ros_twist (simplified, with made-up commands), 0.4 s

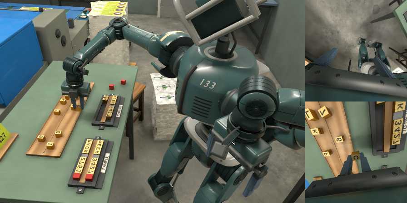R 410 -399 960, 4 -3 -100, -85 53 -5, 23. L 223 273 1192, 0 0 -100, 0 -100 0, 110. Base. Camera 548 459 1639, -41 -67 -62, -87 50 4

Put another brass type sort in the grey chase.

right_twist: {linear: {x: -0.224, y: -0.061, z: -0.013}, angular: {x: -0.04, y: -0.07, z: -0.05}}
right_gripper: {position: 0.013}
left_twist: {linear: {x: 0.000, y: 0.000, z: 0.000}, angular: {x: 0.00, y: 0.00, z: 0.00}}
left_gripper: {position: 0.110}
cmd_vel: {linear: {x: 0.000, y: 0.000}, angular: {z: 0.000}}
